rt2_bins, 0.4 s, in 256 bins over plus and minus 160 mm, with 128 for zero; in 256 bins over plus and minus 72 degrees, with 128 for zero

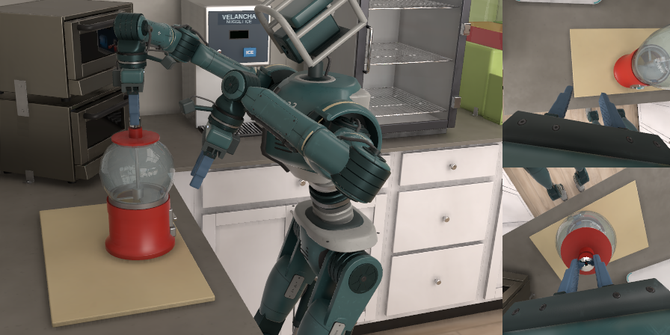R 482 3 1251, 0 1 -100, 19 98 1, 27. L 396 258 1190, 41 -11 -91, -26 -97 0, 50. Base. Camera 692 1490 1672, -30 -89 -34, -95 31 2

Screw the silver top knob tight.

0 128 128 128 128 128 41 255 128 128 128 128 128 128 139 128 128 128
